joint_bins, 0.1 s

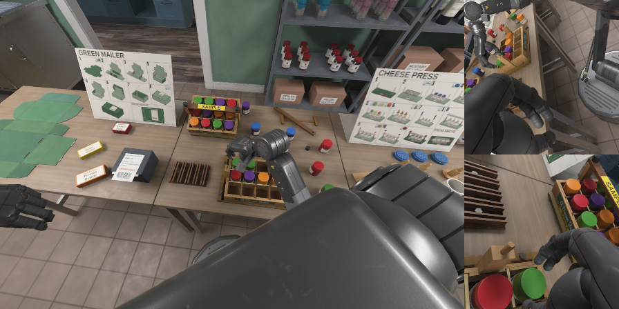R joints -6 8 3 129 -161 85 168, 361 -212 891, 3 0 -100, 95 30 3, 46, tips 15 16 124, 24 77 125, 6 78 126, -10 41 63, -22 40 56. L joints 115 75 -122 105 -48 77 90, 333 320 1047, 0 0 -100, 33 94 0, 10, tips 15 -34 125, 24 -60 125, 6 -59 125, -10 -40 66, -21 -39 59. Torso joints 379. Base. Head -27 56. Camera 54 -30 1459, 50 -26 -83, -45 -89 0

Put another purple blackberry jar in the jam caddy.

135 133 136 122 138 130 124 124 128 128 128 128 128 128 128 128 128 128 128 128 128 128 128 128 128 128 128 128 128 128 27 128 128 128 128 128 128 128 128 128 128 128 128 128 128 128 128 128 128 128 128 128
